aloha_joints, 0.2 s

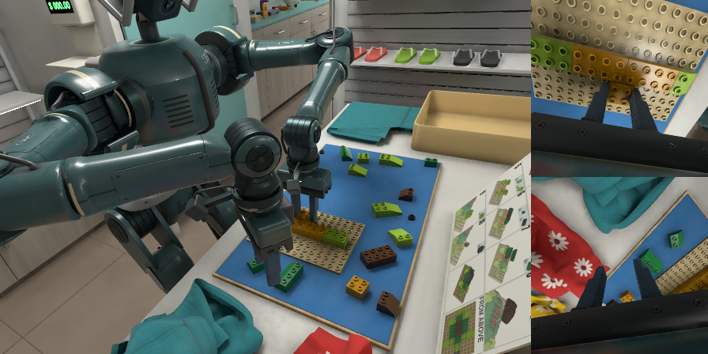R joints 100 55 -98 106 -84 89 -2, 449 -253 143, 1 0 -100, -79 61 -1, 40. L joints 96 14 -110 102 -88 71 -4, 392 3 41, 1 0 -100, -100 2 -1, 30. Torso joints 345. Base. Camera 667 -559 543, -47 70 -53, 86 51 -9
[1.674, 0.243, -1.913, 1.778, -1.542, 1.240, -0.072, 0.28, 1.753, 0.961, -1.705, 1.847, -1.471, 1.554, -0.040, 0.37, 0.345, 0.000, 0.000, 0.000]

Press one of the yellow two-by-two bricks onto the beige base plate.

[1.650, 0.238, -1.930, 1.764, -1.563, 1.222, -0.076, 0.00, 1.751, 0.958, -1.706, 1.841, -1.470, 1.554, -0.043, 0.37, 0.345, 0.000, 0.000, 0.000]
